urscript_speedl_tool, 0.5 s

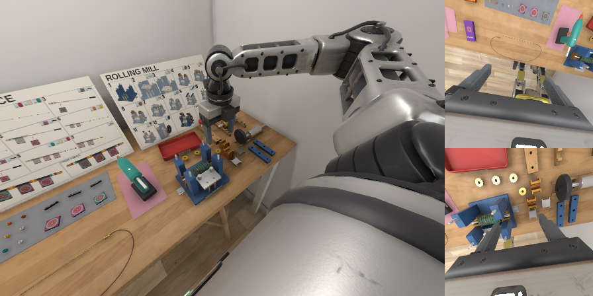R -7 315 366, 0 100 1, 77 0 64, 80. L -353 109 18, 0 100 0, 76 0 64, 110. Base. Head -40 46. Camera 461, 0 72 69, 100 0 0

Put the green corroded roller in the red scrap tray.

speedl(in_tool([-0.020, -0.172, 0.023, 0.00, 0.00, 0.00]), a=5) # right
rq_move(70) # right
speedl(in_tool([0.000, 0.000, 0.000, 0.00, 0.00, 0.00]), a=5) # left
rq_move(0) # left
set_base([0.000, 0.000, 0.000])
set_head([0.00, 0.00])
